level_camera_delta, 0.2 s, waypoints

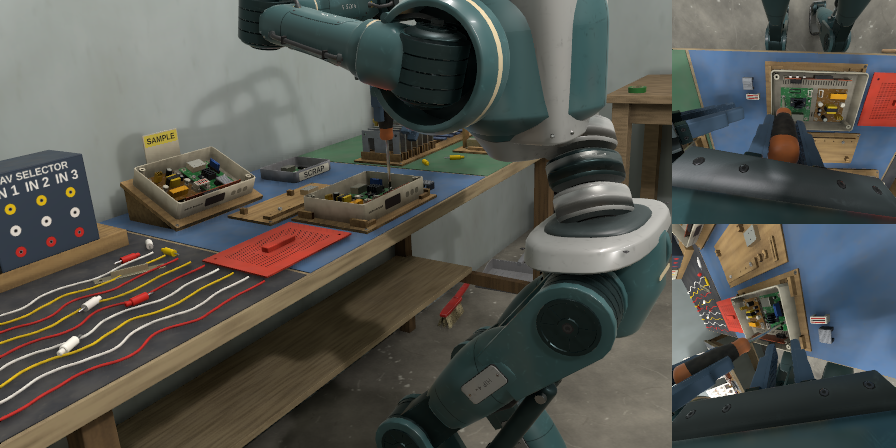R 136 258 1363, -41 75 -53, 46 67 59, 20. L 83 204 1291, 1 100 1, -76 1 -65, 29. Base. Camera 376, -3 31 95, 100 8 0

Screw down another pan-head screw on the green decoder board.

R500500500 L498502500501559499471 B500500500
